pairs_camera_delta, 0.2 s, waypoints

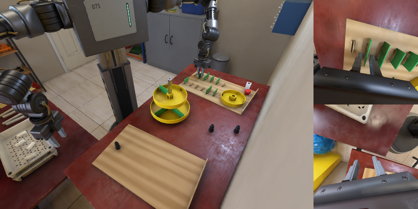R -411 148 664, 5 74 67, 11 -68 73, 40. L 324 -226 1165, 5 74 68, 74 43 -52, 22. Base. Camera 679, -5 -73 -68

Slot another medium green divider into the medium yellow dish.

R: position x=+0 y=+0 z=+0 rotation rx=-0.1 ry=+0.0 rz=+0.0 | L: position x=+0 y=+0 z=+0 grip=-22 | base forward=+0 left=+0 turn_left=+0.0
